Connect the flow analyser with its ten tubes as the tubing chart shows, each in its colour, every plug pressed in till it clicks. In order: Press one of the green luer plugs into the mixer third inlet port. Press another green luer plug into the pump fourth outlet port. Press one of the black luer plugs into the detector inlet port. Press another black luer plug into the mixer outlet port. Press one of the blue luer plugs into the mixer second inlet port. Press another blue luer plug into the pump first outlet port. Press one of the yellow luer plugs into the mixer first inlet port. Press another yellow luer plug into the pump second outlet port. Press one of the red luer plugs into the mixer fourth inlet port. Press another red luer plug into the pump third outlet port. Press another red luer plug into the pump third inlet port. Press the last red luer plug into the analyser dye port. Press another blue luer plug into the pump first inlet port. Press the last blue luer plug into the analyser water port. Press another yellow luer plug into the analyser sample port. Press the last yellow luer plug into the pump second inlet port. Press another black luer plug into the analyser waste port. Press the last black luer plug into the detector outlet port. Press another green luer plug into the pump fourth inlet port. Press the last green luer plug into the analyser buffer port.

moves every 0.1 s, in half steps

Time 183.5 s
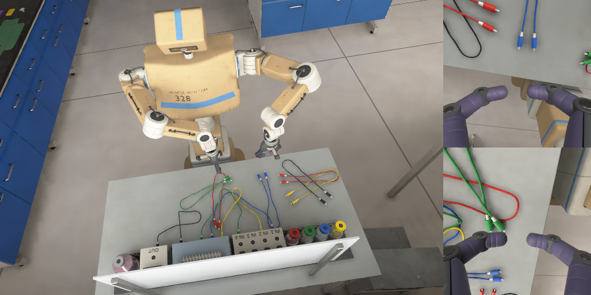C556 R473811428514599502487500599022t500480630i500519631e417713424 L533787428495599513407500464021t500519630i500481631e568690454

R489564501e493570505
R489558504e492566507
R492542504e494550508
R495530503e498538509
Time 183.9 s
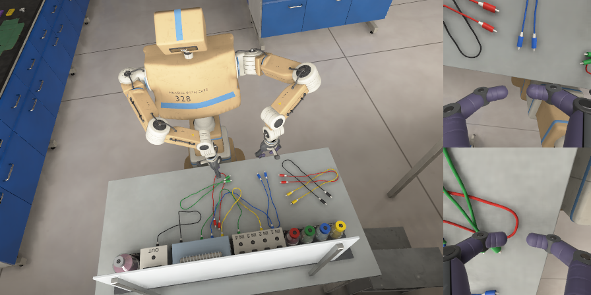C556 R471823428514599502487500599022t500480630i500519631e415726426 L533787428495599513407500464021t500519630i500481631e568690455

R496526502e498528509
R496524502e501526508
R498520503e503524510
R498512503
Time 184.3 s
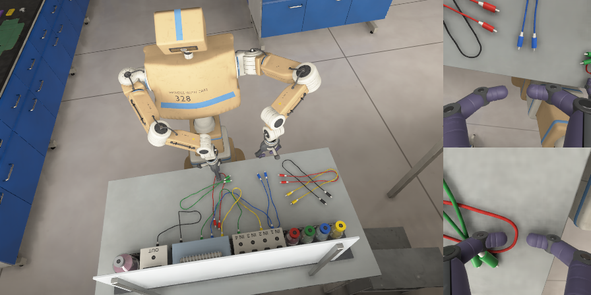C556 R471829428514599502487500599022t500480630i500519631e415732428 L533787428495599513407500464021t500519630i500481631e568690455

hold
hold
Rt500505500i500495500
hold
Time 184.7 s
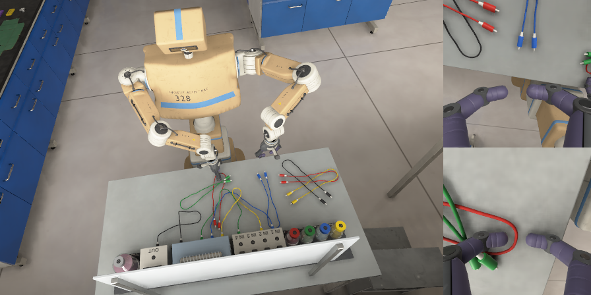C556 R471830428514599502487500599018t500482630i500517630e415732428 L533787428495599513407500464021t500519630i500481631e568690454

Ri500495500
Rt500503500i500495500
Rt500503500i500495500
Ri500495500
